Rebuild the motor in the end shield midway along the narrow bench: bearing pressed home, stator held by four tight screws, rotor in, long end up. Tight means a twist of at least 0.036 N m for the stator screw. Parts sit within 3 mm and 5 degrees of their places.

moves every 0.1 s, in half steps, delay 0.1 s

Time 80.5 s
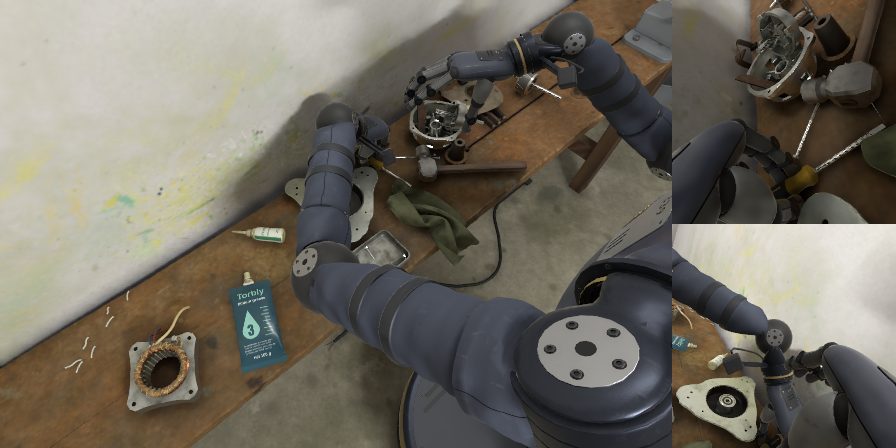C558 R539649397454587481411455509096t515488623i521606624m504606625r487607622l472604602e645664385 L511696412495600507437502422015t515469625i524439626m506437625r490460564l479461558e492639314

L500492500t501489497i499507498m500505498r500500497l501499498
L500474500t501488497m500506498l501499498
L500458500t501487496r500500497l501499498
L499450498501500502500i499507498r500500497l500500498
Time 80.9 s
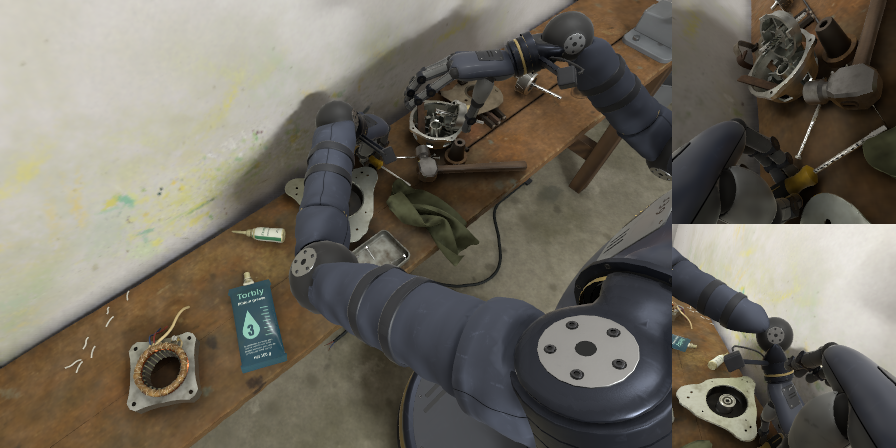C558 R539649397454587481411455509096t515488623i521606624m504606625r487607622l472604602e645664385 L511693412495600507437502422014t515468625i524440626m507438625r490460561l479460555e491637313

L495446489501496506500t502487496m499506497l500500498
L490436476502488514500r500499497l500500498
L484436463504482520500
L481438456505480526500
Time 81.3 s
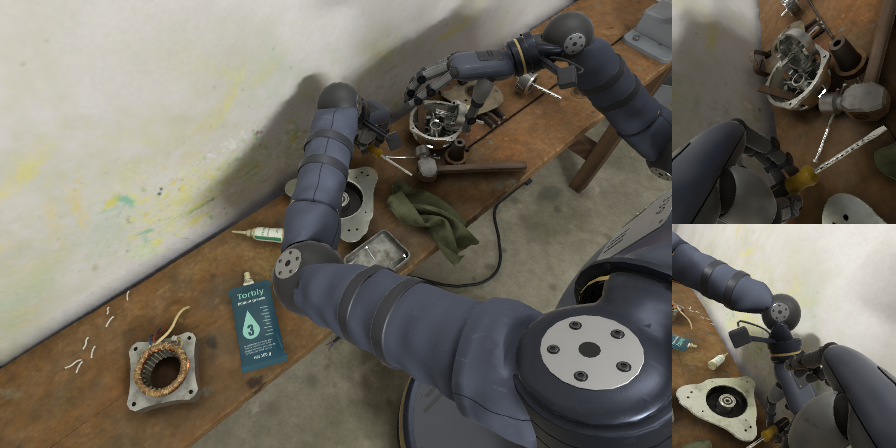C558 R539649397454587481411455509096t515488623i521606624m504606625r487607622l472604602e645664385 L509681409486599507442498419014t515468624i524440626m506438625r491459558l479460553e484633308

L478446455506478528500r499499499l500499499
L478456459504478529500
L478466464504478529500
L478472468504478529500r500498499l500499499
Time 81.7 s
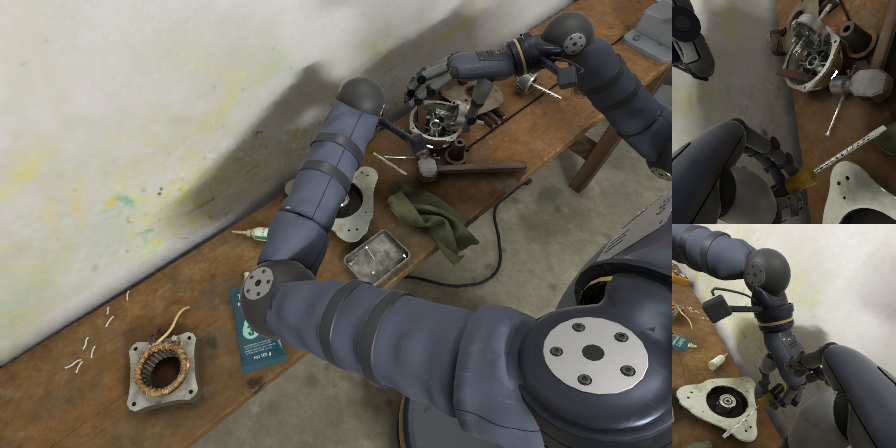C558 R539649397454587481411455509096t515488623i521606624m504606625r487607622l472604602e645664385 L504670399465593507457491410014t515468624i524440626m506438625r490458557l478459552e478629301

L478480470504478529500
L478484475504478529500
L479486476504478529500e498490505
L478490479504478529500
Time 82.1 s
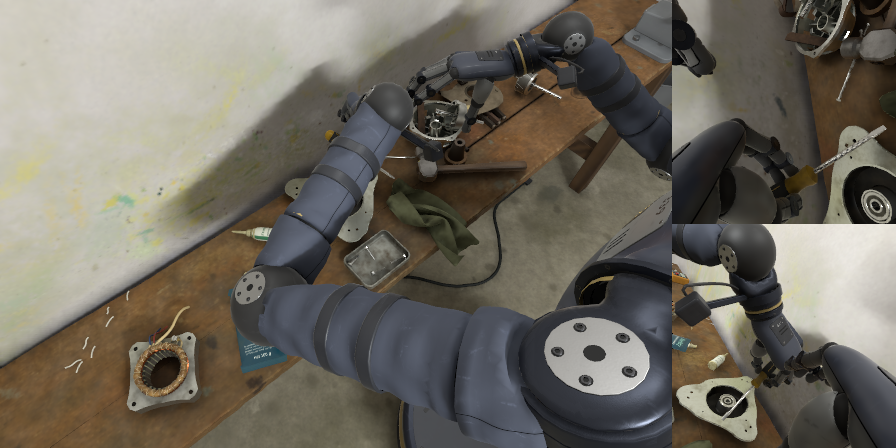C558 R539649397454587481411455509096t515488623i521606624m504606625r487607622l472604602e645664385 L498665393445584503475487404014t515468624i524440626m506438625r490457556l478458551e477628301

L476494480504476531500
L479496481504476531500
L479496481504478529500
L477498482504478529500
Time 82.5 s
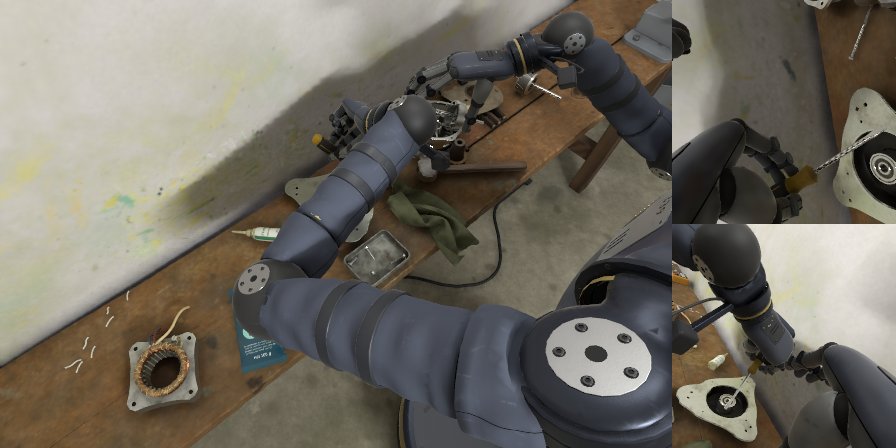C558 R539649397454587481411455509096t515488623i521606624m504606625r487607622l472604602e645664385 L492663388428569495495487401014t515468624i524440626m506438625r490457556l478458551e478629303

L477500482504478531500
L478498483504478531500
L478498483504478529500
L475500482506476528500
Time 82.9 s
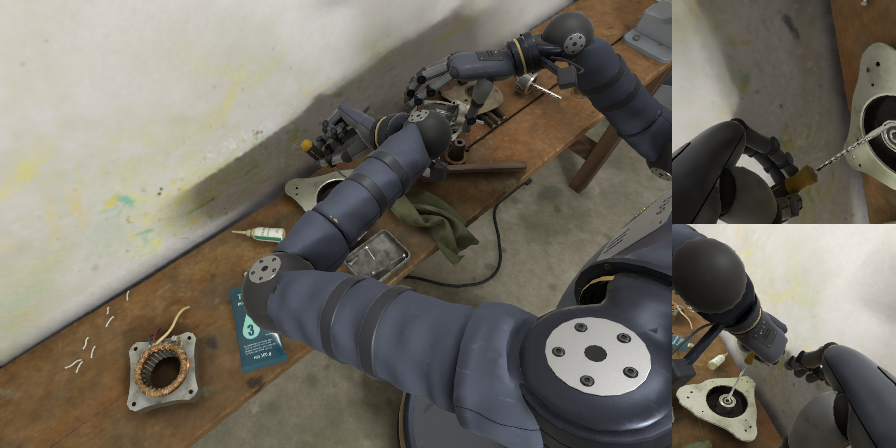C558 R539649397454587481411455509096t515488623i521606624m504606625r487607622l472604602e645664385 L487662384417553484514492401014t515468624i524440626m506438625r490457556l478458551e481630306

L480504484506478528500
L486512487505482526500
L495522493503488518500
L504528498499494509500
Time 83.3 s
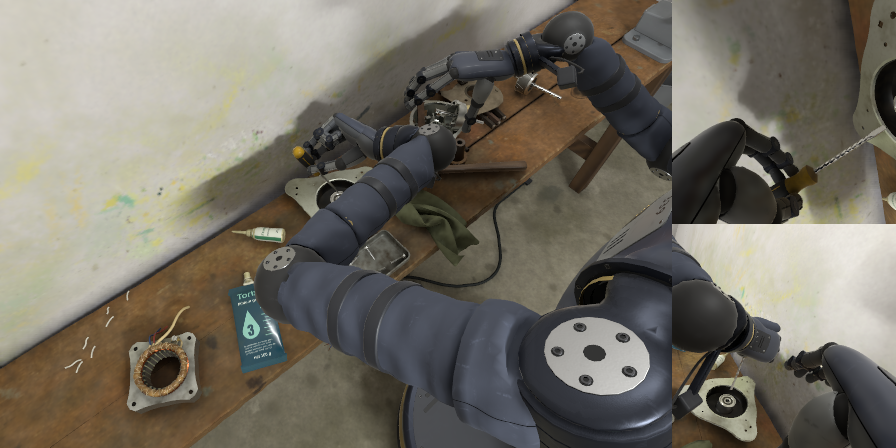C558 R539649397454587481411455509096t515488623i521606624m504606625r487607622l472604602e645664385 L483663381411537473529500404014t515468624i524440626m506438625r490457556l478458551e484633309

L510522502499498503500
L505510502
hold
hold
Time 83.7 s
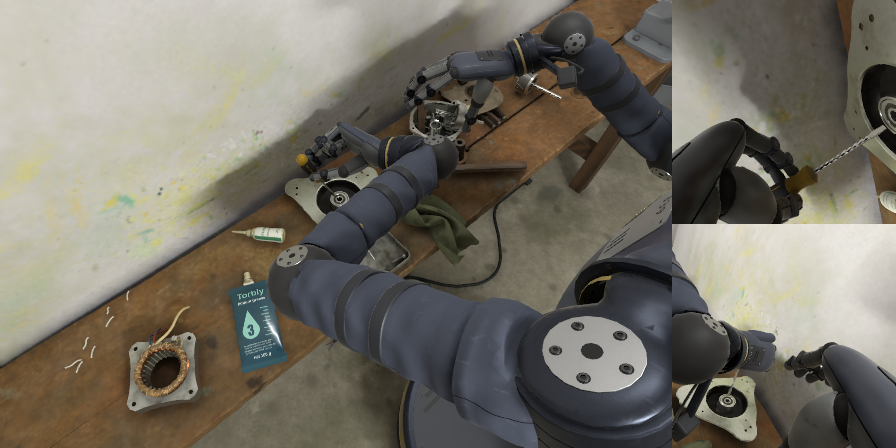C558 R539649397454587481411455509096t515488623i521606624m504606625r487607622l472604602e645664385 L484667381411535471531500405014t515468624i524440626m506438625r490457556l478458551e486634310

L503506497504500498500
L505512496507500497500e498502494
L506510498507502497500
hold
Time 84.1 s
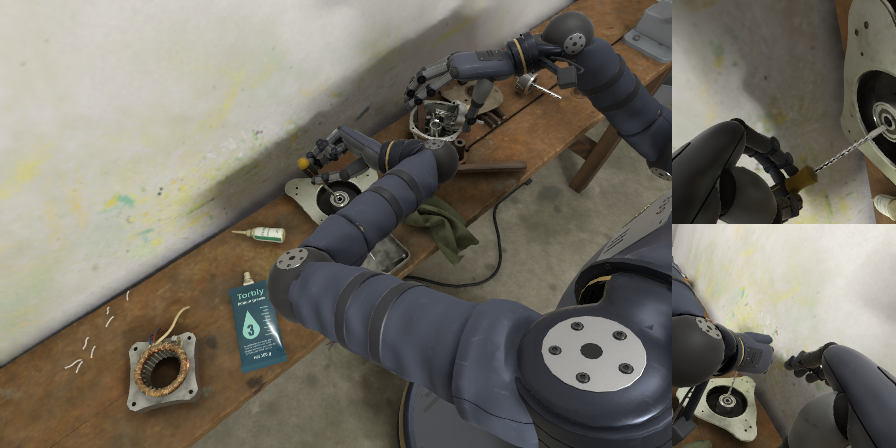C558 R539649397454587481411455509096t515488623i521606624m504606625r487607622l472604602e645664385 L484669380411537473530503405014t515468624i524440626m506438625r490457556l478458551e486635309

hold
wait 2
Ri501500500r500492501l500499501
Ri502500500m501500500r500462496l502480507
Rm502500500r502437471l505448498
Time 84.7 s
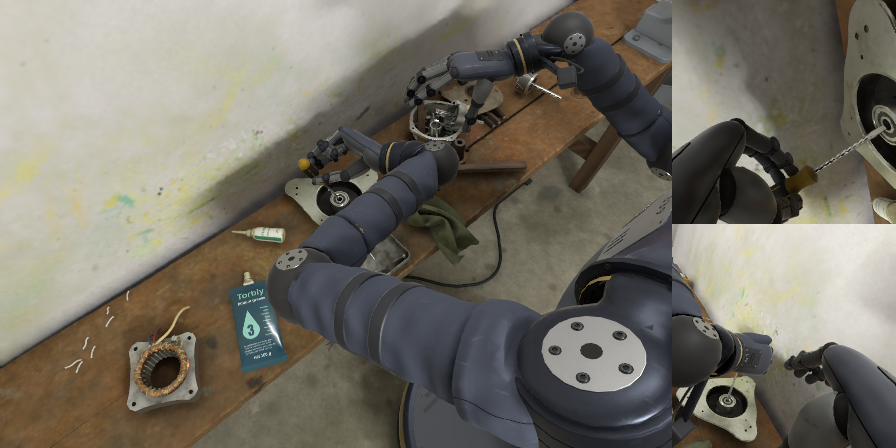C558 R539649397454587481411455509096t515488623i522605624m504606625r487593623l472599605e645664385 L485669380411538473530504405014t515468624i524440626m506438625r490457556l478458551e486635309

Ri502500500r502446450l507437471
Rr502473451l505458452
Rr501495473l502487461
Rl500500482
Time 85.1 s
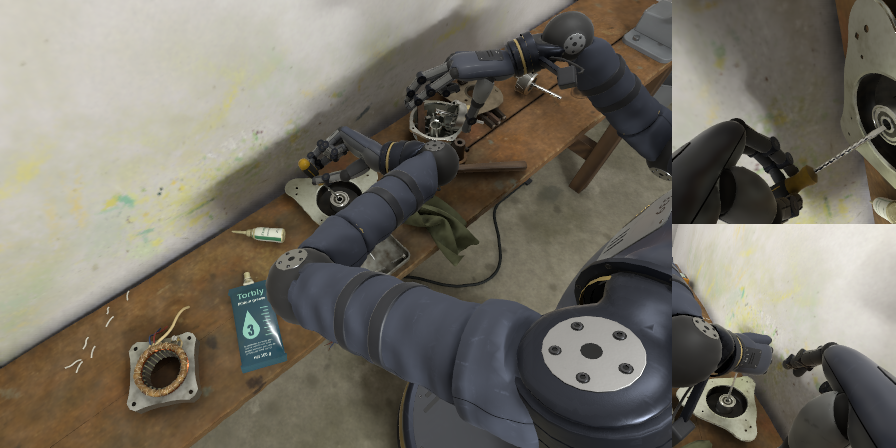C558 R539649397454587481411455509096t515488623i524605624m506606625r490540569l478538565e645664385 L485669380411537473530504405014t515468624i524440626m506438625r490457556l478458551e486635309

Rr500501497
R494506501500496500500t500508501i500489501m500492500l501500498 L500502500
R482516503500492500500t500512501i500485501m500488500r500500499 L503506501
R472524506501488502500t500512501i500487500m500488500 L505512502
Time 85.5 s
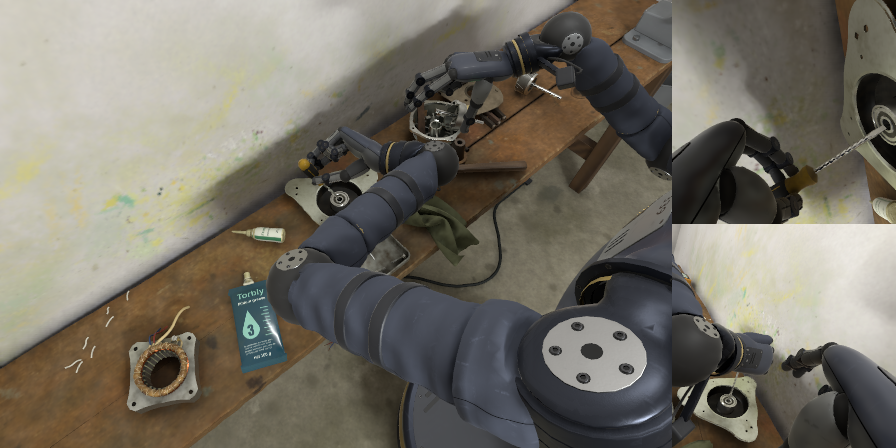C558 R538651397454587480411455506087t515495624i524595626m506599625r490540566l479539560e643664385 L485669380411537473530504405014t515468624i524440626m506438625r490457556l478458551e486635309

R468528507503486501500t500512500i500489500m500488500 L505512502
R468528507503486501500t500513500i500488500m500488500 L505510502
R470526506501488502500t500513500i500488500m500488500 L505510502
R471526504501488502500t500512500i500488500m500488500 L503510501501500497500
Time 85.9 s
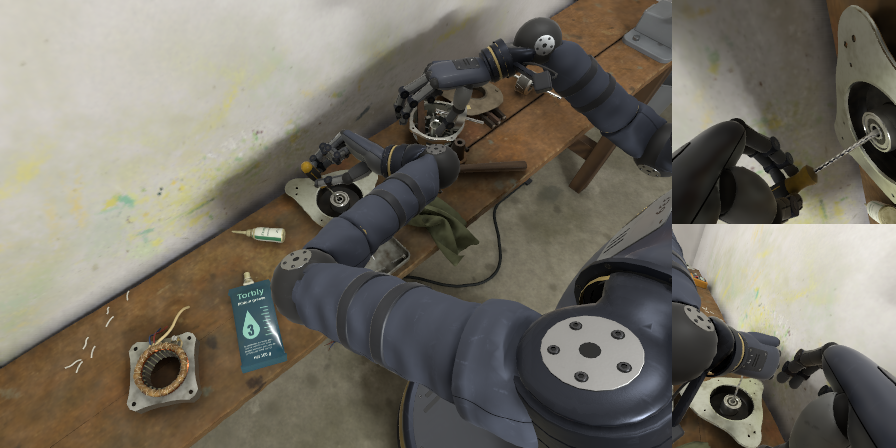C558 R531657398456586476411454497057t515510624i524580625m506584625r490540567l479539560e638664387 L486672381411537473530504405014t515468624i524440626m506438625r490457556l478458551e487637309

R469528504503488501500t500511500i500488500m500488500 L497508499501500493500
R470528506502486499500t500510500i500488500m501488500 L492506497503500488500
R470526506500486500500t500509500i500487500m501488500 L489504496504498485500
R470526506501488502500t500510500i500494500m500488500 L487502495504498485500
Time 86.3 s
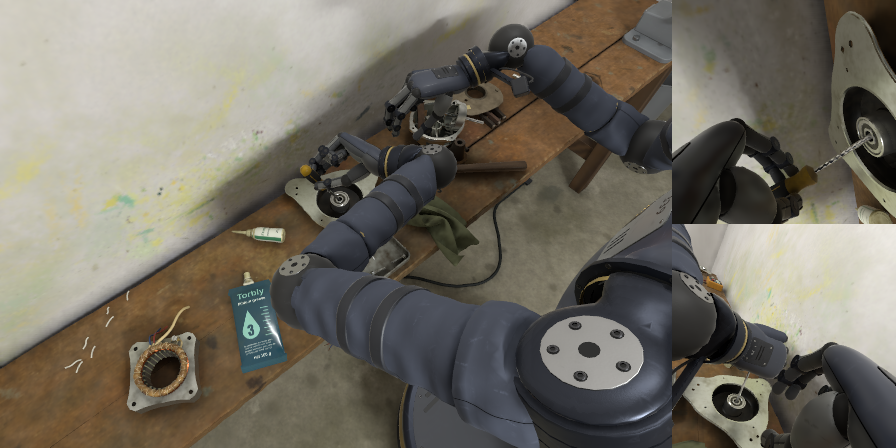C558 R524663399458587472412454487030t515523624i524565626m507569625r490540567l479539560e632663389 L485674381415545474531503405014t515468624i524440626m506438625r490457556l478458551e486637307

R470528506503488501500t500510500i500494500m500494500 L487502495504500485500
R471526504503488501500t500509500m500494500 L487502495504500485500
R473526503501490502500t500504500 L488502497504500485500
R477526501500490500500i500498500m500499500 L488502497506500484500
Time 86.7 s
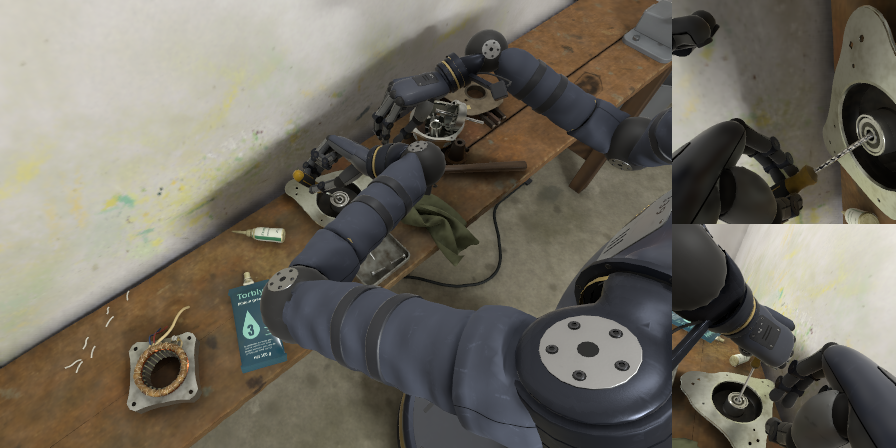C558 R518669400460586469414453479012t515533625i524560626m507561626r490540567l479539560e625662390 L482675380420555475531503405014t515468624i524440626m506438625r490457556l478458551e483637303

R478524501502492499500t500505499i499497499m500497499r500500499l500500499 L487504495506500484500
R482524499503494501500t500501500i499500500m500499500l500501500 L489504496504500483500
R483524496501496502500t500501500i500501500 L489504496504500485500
R487522495500498500500 L492504497503500488500
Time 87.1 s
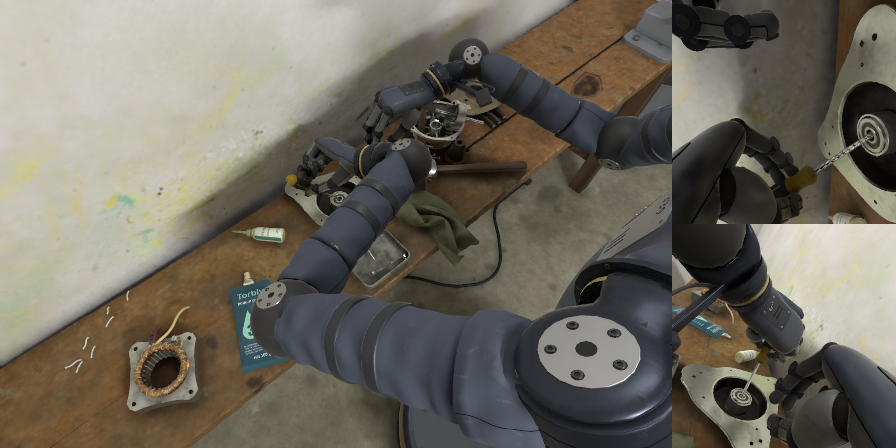C558 R514674400461587468416453474009t515535624i523559625m507559625r490540566l479539560e620662390 L480676379427565478532503405014t515468624i524440626m506438625r490457556l478458551e481637298

R489522496
R491522495l500499500 Lt502488497i498508497
R491520493
R492520492
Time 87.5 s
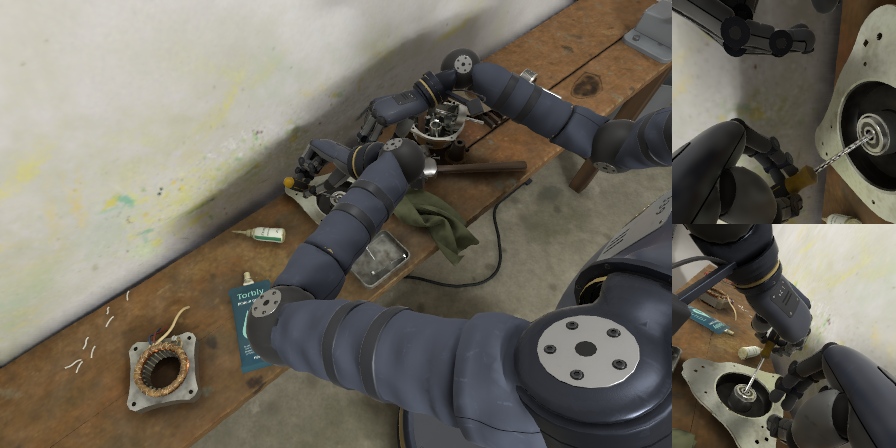C558 R512679399462587468416453474010t515535624i524560625m507559626r490540566l479539560e618663388 L479676379429567478532503405014t515469625i523440626m506439625r490457556l478458551e481637297

R492520492
R492520492
R491520495
R493520494
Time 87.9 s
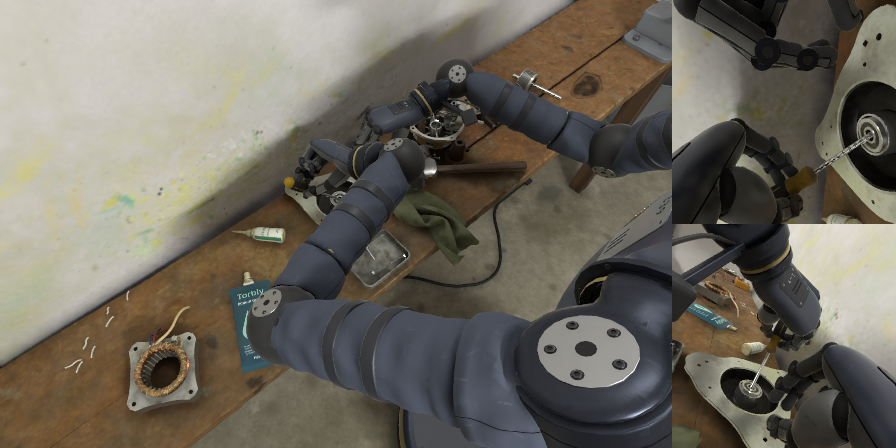C558 R510683397462587468415453474010t515535624i524560626m507559626r490540566l478539560e617664386 L479676379429567478532503405014t515469625i523440626m506439625r490457556l478458551e481637297

R492518492
R495516493
hold
hold
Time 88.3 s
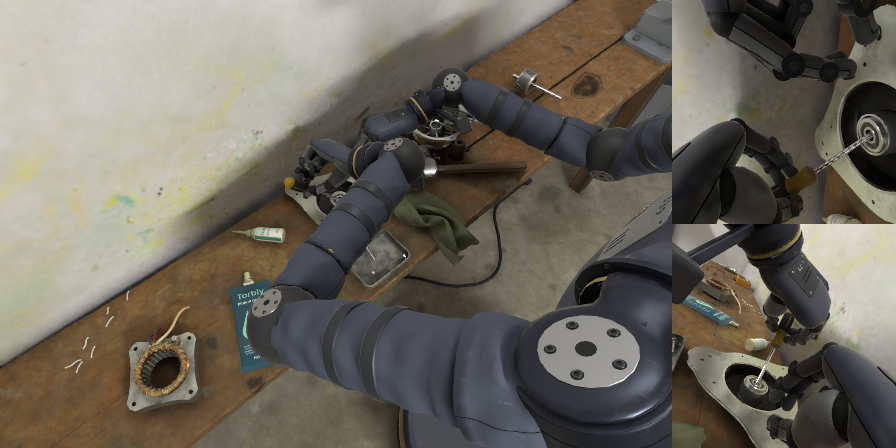C558 R509686396462587468415453474010t515535624i524560625m507559626r490540566l478539560e616664385 L479676379429567478532503405014t515469625i523440626m506439625r490457556l478458551e481637297

hold
R500504500
R500510500
R500514500
R500512500 Lt501487497m500504499
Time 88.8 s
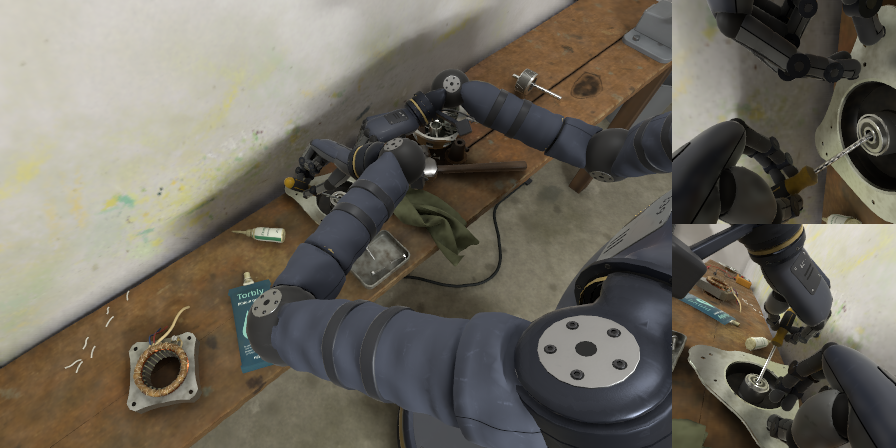C558 R509688396462587468415453474010t515535624i524560626m507559626r490540566l478539560e616665385 L479676379429567478532503405014t515469625i523440626m506439625r490457556l478458551e481637297

R500506500 L495502498502500495500
L492504497503500488500
L489504496504500485500
L489504496504500485500e488492481
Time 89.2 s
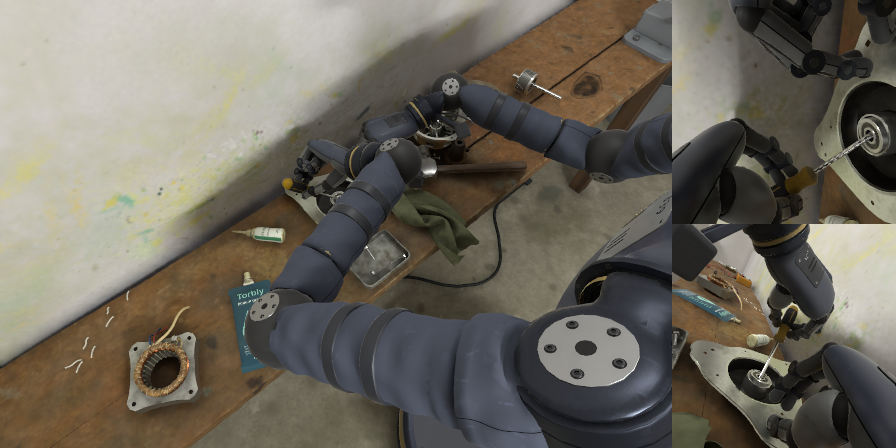C558 R509689396462587468416453474010t515535624i524560626m507559626r490540566l478539560e616665385 L478677379433571479532502405014t515469625i523440626m506438625r490457556l478458551e480637294

R500500500 L489506496505500487500
L489508496505500487500
L489510496504500485500
Rt500499500 L487510495504500485500
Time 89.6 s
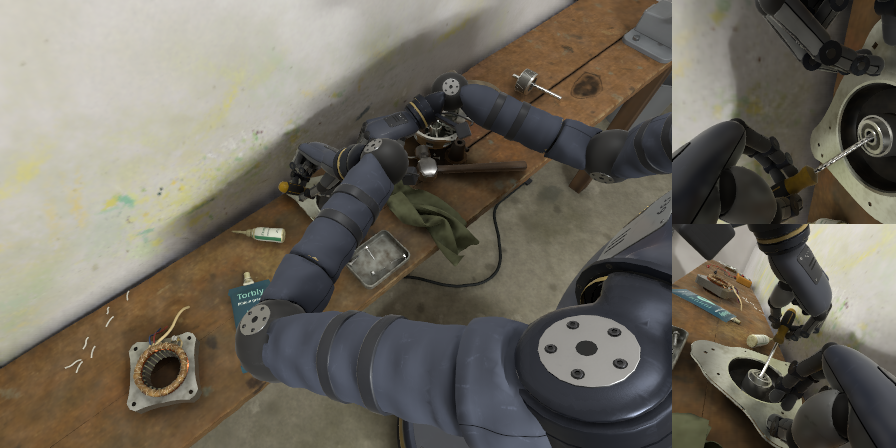C558 R509689396462587468416453474009t515535624i524560625m507559626r490540566l478539560e616665385 L477678378440578482532503405014t515468625i523440626m506439625r490457556l478458551e478636291

L487512495504500485500
Rt499497501 L487514495503500486500
R498504501500498500500t499496501 L491514495500498489500
hold
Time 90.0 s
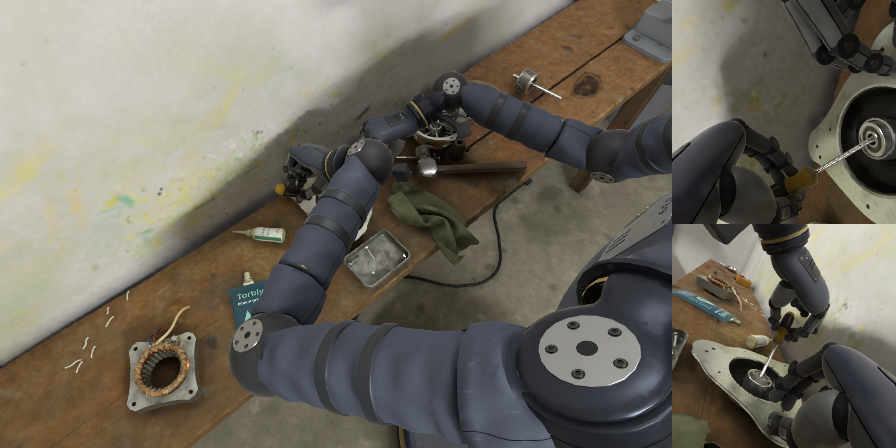C558 R509688396461587468416453474007t516538623i524560626m507559626r490540566l478539560e616664385 L476679378448584485532503405014t514468625i523440626m506439625r490457556l478458551e476636287

Rt499494502
Rt499494502
Rt498493502
Rt498493501 L494512496499500498500
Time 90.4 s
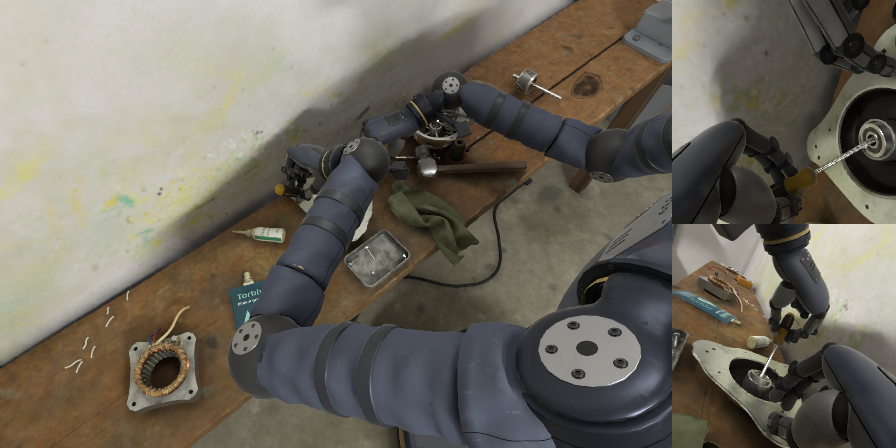C558 R509688396461586468416453473007t516537624i524560625m507559626r490540566l478539560e616664385 L476679378450585485533503406014t514468625i523440625m506439625r490457556l478458551e476636287

Rt498493501
R500508500t498492501 L494512496499500498500t502487496i500507498
L492512497498500496500
R500508500t498492502 L491512495498500496500
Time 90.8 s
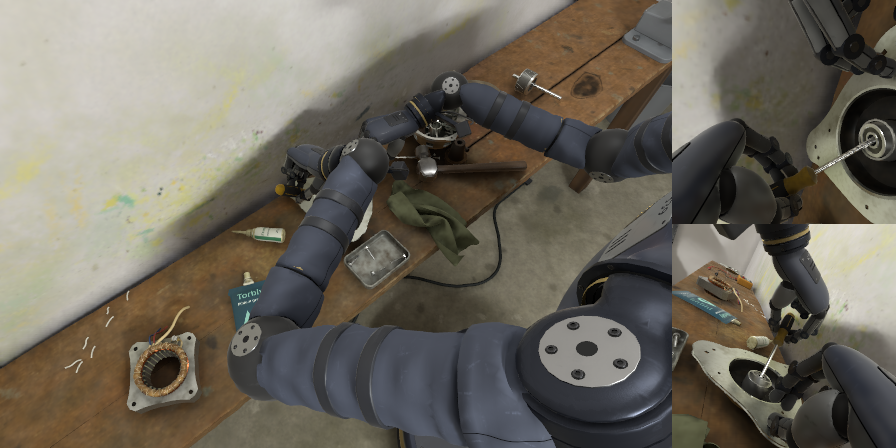C558 R509689396461586468416453473009t515535624i524560626m507559626r490540566l478539560e616665385 L476679378451586485533503406013t515468625i524440626m506439625r490457556l478458551e476636287

Rt499497501 L492506497501500497500i499507498m500505498
R500504500t500499501 Lt500497499i499505498
L501500502i499506498
Rt500499500
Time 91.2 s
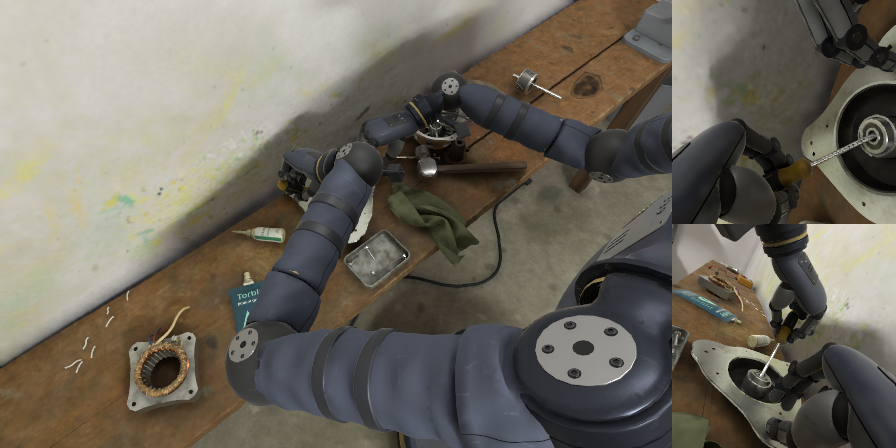C558 R509689396462587468416453473012t515532625i524560626m507559626r490540566l478539560e616665385 L475681377452587485533502406001t516460622i524444625m506444623r490457556l478458551e476636286

R500504500t500499500 Lt500497499
Rt499500500 Li499503499
Lt500499500i500501500
Rt499499500 Lt500501500i500499500m500499500
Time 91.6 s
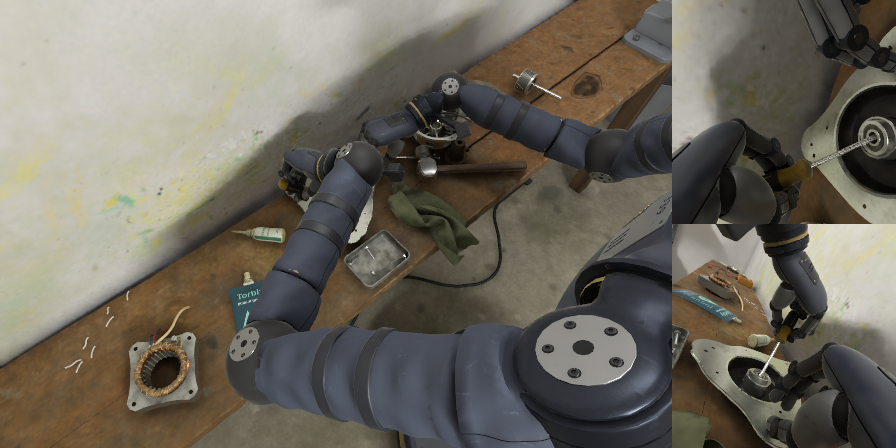C558 R509689396462587468416453473010t515534625i524560626m507559626r490540566l478539560e616665385 L475681377452587485533502406001t516461623i524444624m506444623r490457556l478458551e476636286

Rt500499500 Lt500502500i500498500m500497500
L499500498t500503500i500496500m500496500
Lt500504500i500495500m500495500
Lt500509501i500492500m500493501r500502504l500502504
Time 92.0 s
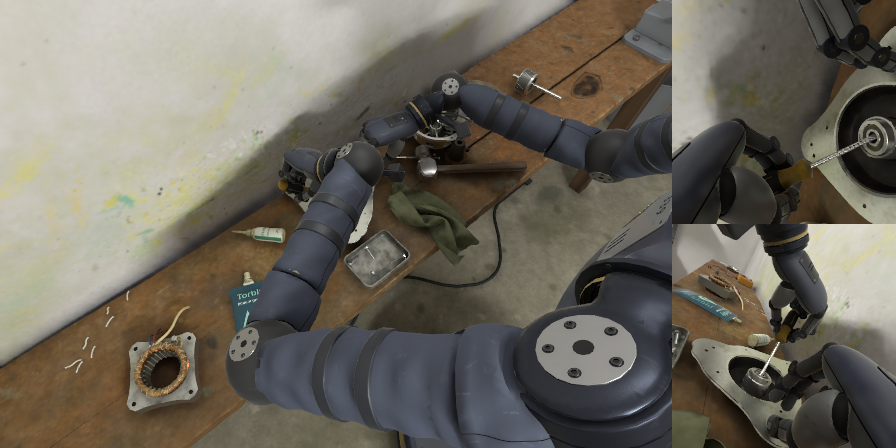C558 R509689396462587468416453473010t515534624i524560626m507559626r490540566l478539560e616665385 L474681377452587485533502406008t515464623i524440625m506440623r490457556l478458551e476636286

Lt500509501i500493501m500493502r500501503l500501503
Li500494501r500502507l501502506
Lt500504501m500497502r500501504l500500503
Rt500498500 Lm500498501r500500504l500500503
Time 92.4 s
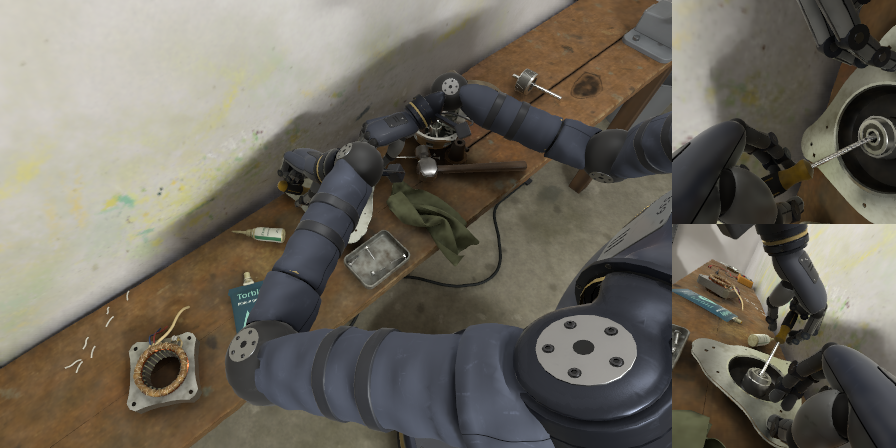C558 R509689396462587468416453474010t515535624i524560626m507559626r490540566l478539560e616665385 L475681377452587485533502406024t515473624i524433625m506433625r490459562l478460556e476636286

Lr500500502l500500502
Lr500500502
hold
L501498502498500501500r500500502l501500501
L506492504495502509500r500501501
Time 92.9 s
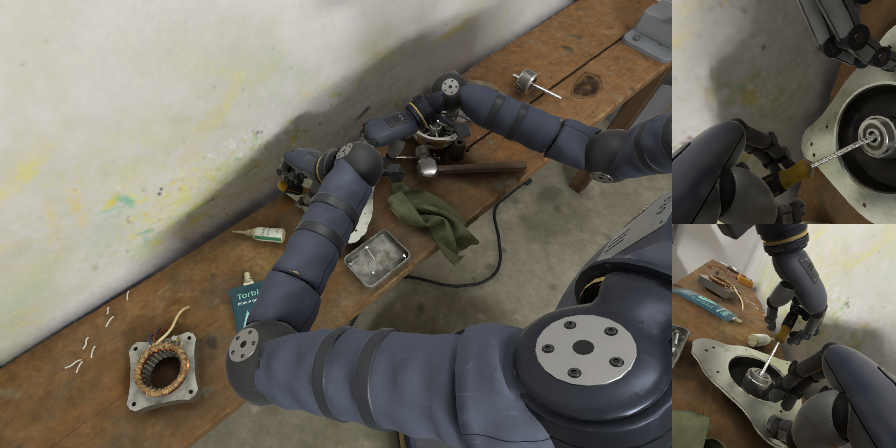C558 R509689396462587468416453473010t515534624i524560626m507559626r490540566l478539560e616665385 L475681377452586485533502406026t515474624i524432625m506432626r490459565l478460558e476636286

L511486506491504519500r500501501l500501501
L515484509491506524500l500501501
L513486510490506522500
L507492506493502514500
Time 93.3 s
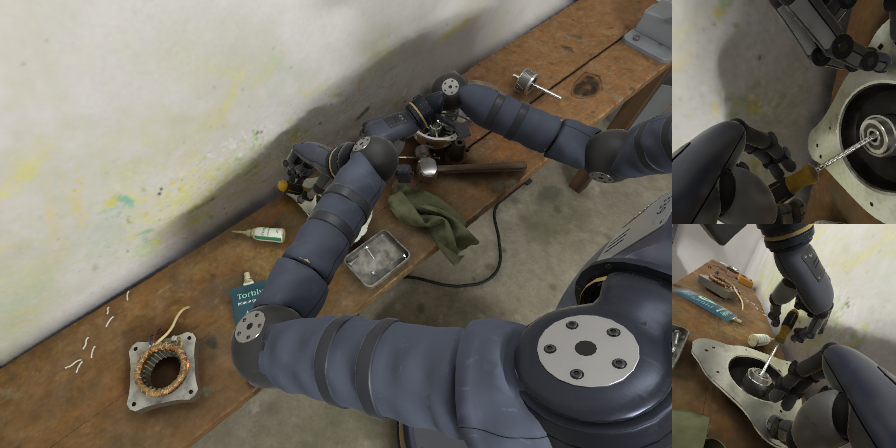C558 R509689396462587468416453473010t515534624i524560626m507559626r490540566l478539560e616665385 L477677379439577481529500404026t515474624i524432625m506432626r490460566l479461560e478635292

L503496501
Rt500499501
hold
Lt500499500i500501500m500501500
L497504499t500494499i500503499m500503499r500500499l500500499
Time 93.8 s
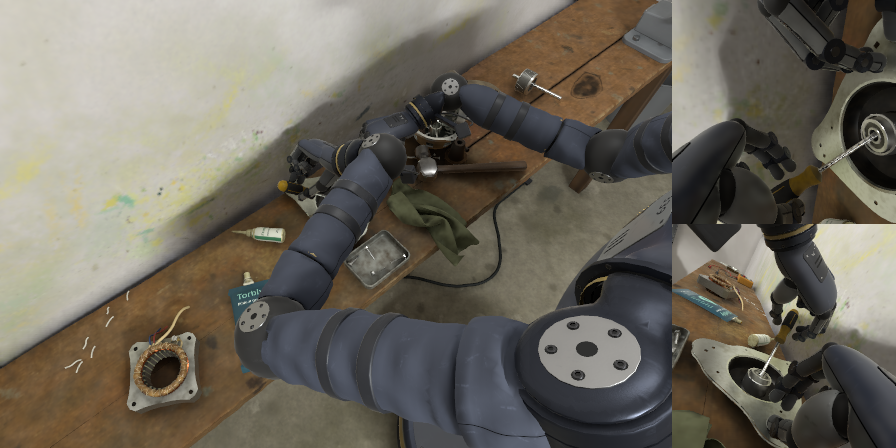C558 R509689396462587468416453473010t515535625i524560626m507559626r490540566l478539560e616665385 L477677379437575480530500404026t515474624i524432625m506432626r490460566l479461560e478635293

Lt500499500i500501500m500501500r500500501l501500500
L497504499i500501500m500501500
Lr500500501
Rt500498500
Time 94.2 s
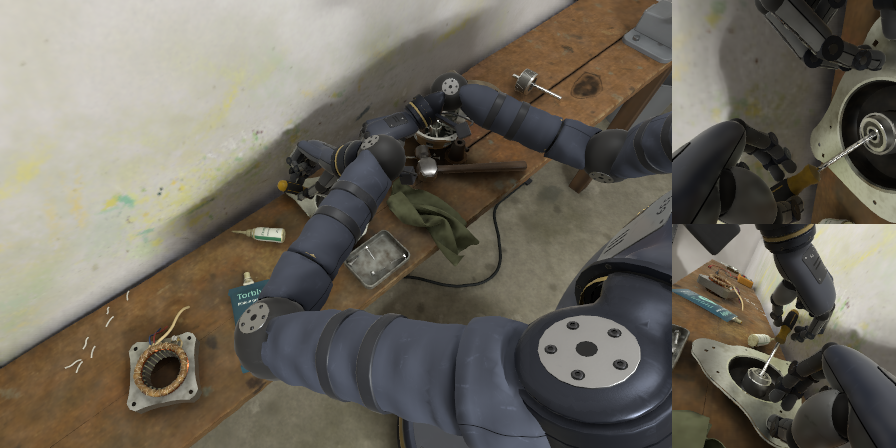C558 R509689396462587468416453473010t515535625i524560626m507559626r490540566l478539560e616665385 L476678379438576480529499404023t515472624i524434625m506434625r490460566l479461560e478636292

hold
Lt500496500i500504500m500504500
Lt500495500i500505500m500505500
Lt500495500i500505500m500505500
Lt499500500i500505500m500501500
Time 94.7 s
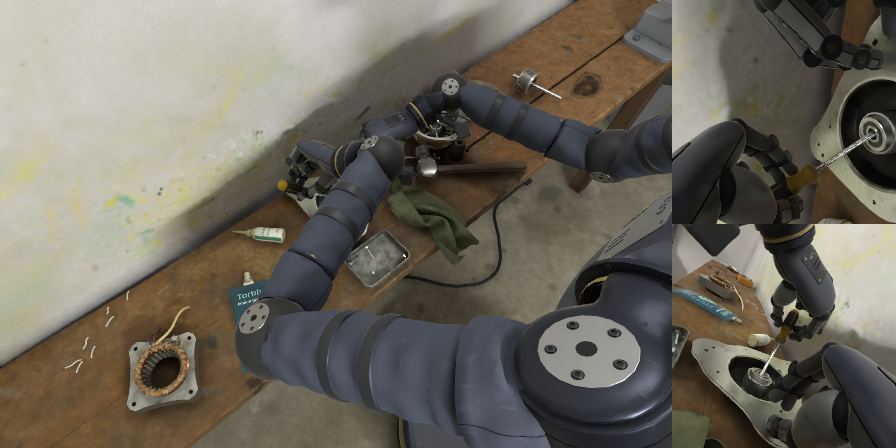C558 R509689396462587468416453473010t515534624i524560626m507559626r490540566l478539560e616665385 L476678379437576480529499404017t515470625i524438625m506437626r490460567l479461560e478636292

Lt500498499i500501499m500501499
Lt501488496i499504498m500505497r500500498l500500499
Lt502478493i498508497m500510496r500500497l500500497
Rt500498501 Lt503473490i498512496m499512495r500500497
Lt502475491r500500497l501500497
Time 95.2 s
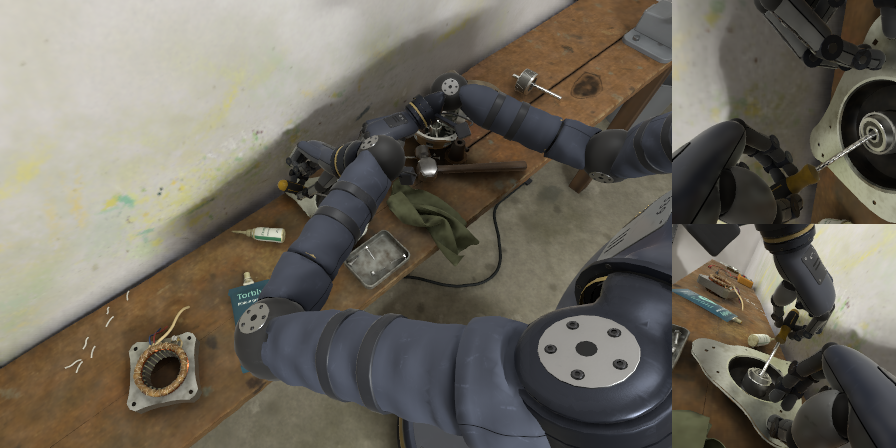C558 R509689396462587468416453473010t515534624i524560626m507559626r490540566l478539560e616665385 L476678379437576480530499404014t515468624i524439625m507438625r490460564l479461558e478636292

Lm499513495r500500497l501499497
L496502500502500495500r500500497
L493504499503500488500r500500497l500500498
L490506498503500486500r500500497l500500498
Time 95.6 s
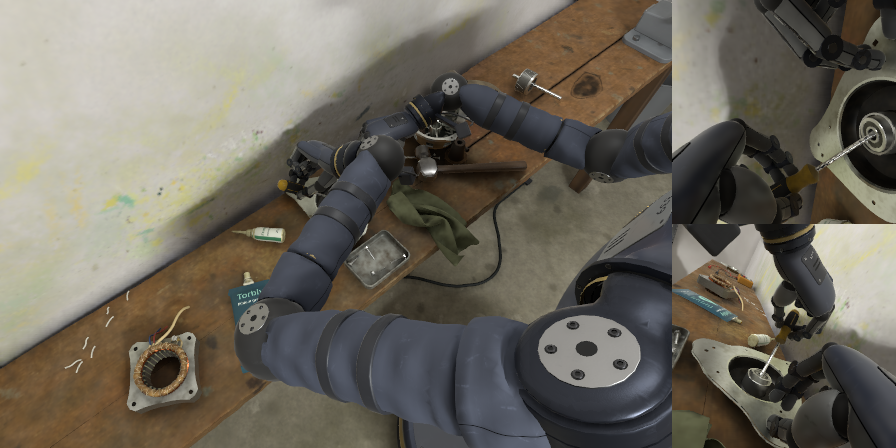C558 R509689396462587468416453473010t515535625i524560625m507559626r490540566l478539560e616665385 L476678379439577481529500404013t515468624i524440625m506439625r490460561l479460555e477635291

R497502499 L489508496503500488500
Rt500497501 L489510496503500488500
L488512497503500488500r499499498l500499499
Rt500496501 L487514495502500488500
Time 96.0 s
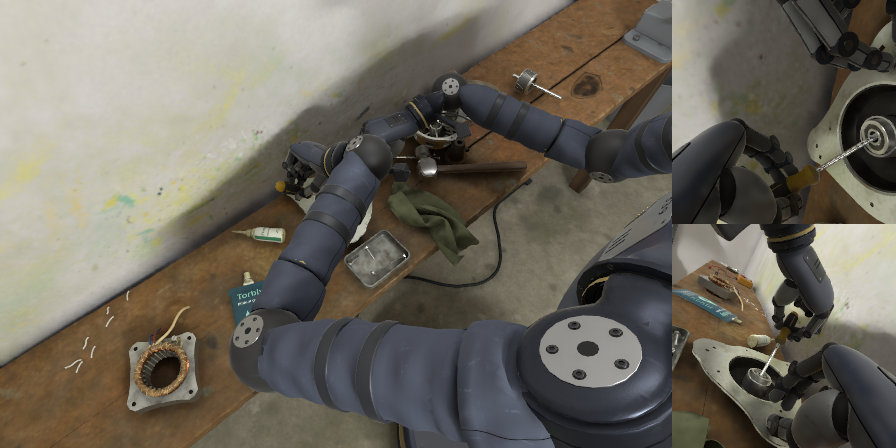C558 R509689396462587468416453474009t516536625i524560626m507559626r490540566l478539560e616664385 L475678379447583484529500404013t515468624i524440625m506439625r491460558l479460553e476635288

Rt499495500 L489516494501500491500
L489516496501500491500r500499499l500499499e493496490
Rt498494501 L489516496501500491500
Rt498493502 L491516495499498494500
